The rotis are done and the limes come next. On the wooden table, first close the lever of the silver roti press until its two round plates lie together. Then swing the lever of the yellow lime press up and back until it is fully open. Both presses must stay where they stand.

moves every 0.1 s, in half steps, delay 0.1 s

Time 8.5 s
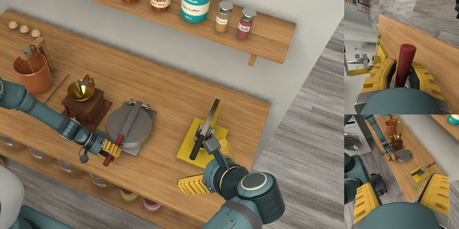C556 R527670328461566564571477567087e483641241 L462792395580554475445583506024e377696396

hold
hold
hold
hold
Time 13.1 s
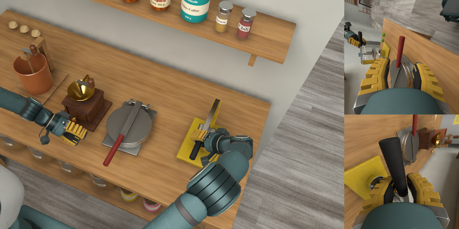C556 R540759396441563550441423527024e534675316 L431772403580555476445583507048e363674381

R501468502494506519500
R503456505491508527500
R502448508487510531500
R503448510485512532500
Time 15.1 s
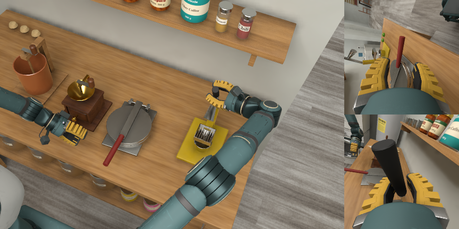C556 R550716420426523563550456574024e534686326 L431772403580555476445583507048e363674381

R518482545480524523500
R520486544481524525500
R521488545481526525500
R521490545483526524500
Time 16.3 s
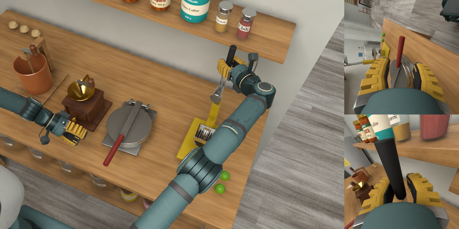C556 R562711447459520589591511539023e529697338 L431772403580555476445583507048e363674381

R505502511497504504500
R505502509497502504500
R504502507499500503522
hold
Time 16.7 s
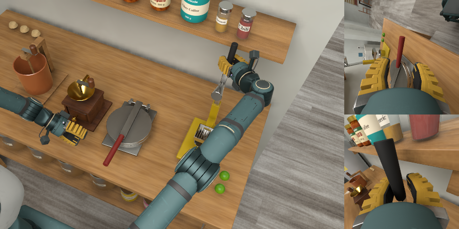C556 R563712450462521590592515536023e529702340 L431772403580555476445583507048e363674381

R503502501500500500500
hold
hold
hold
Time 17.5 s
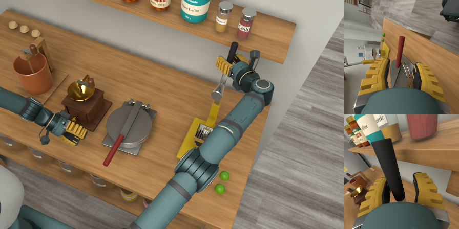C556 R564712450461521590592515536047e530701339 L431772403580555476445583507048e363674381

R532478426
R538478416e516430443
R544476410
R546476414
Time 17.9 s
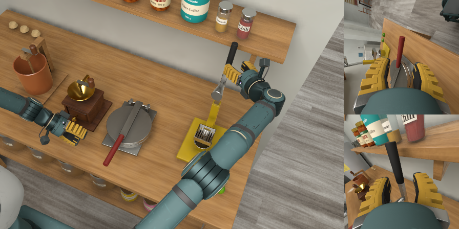C556 R571708434462521590592515536047e533685326 L431772403580555476445583507048e363674382

R546476423
R543478434
R526486462
R508496489
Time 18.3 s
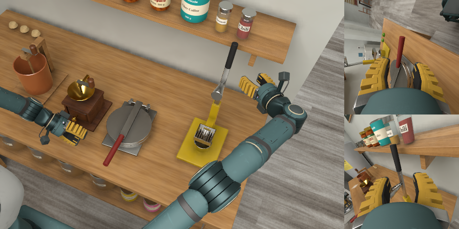C556 R580702418462521590592515536047e536680318 L431772403580555476445583507048e363674382

hold
hold
hold
hold
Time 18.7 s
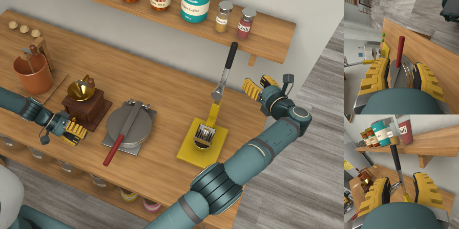C556 R581703417461521590592515536047e536681318 L431772403580555476445583507048e363674382

hold
hold
hold
hold
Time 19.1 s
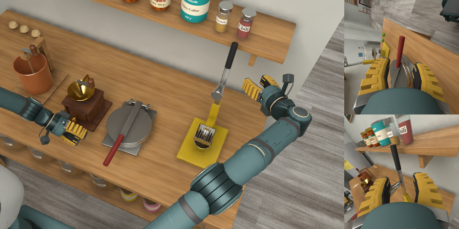C556 R580703418461521590592515536047e536681318 L431772403580555476445583507048e363674382

hold
hold
hold
hold
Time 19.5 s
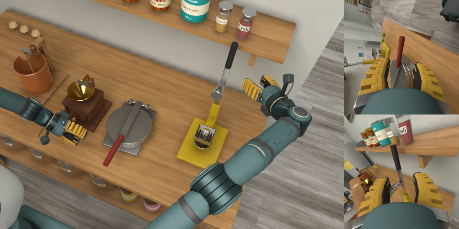C556 R580703418461521590592515536047e536681318 L431772403580555476445583507048e363674382

done
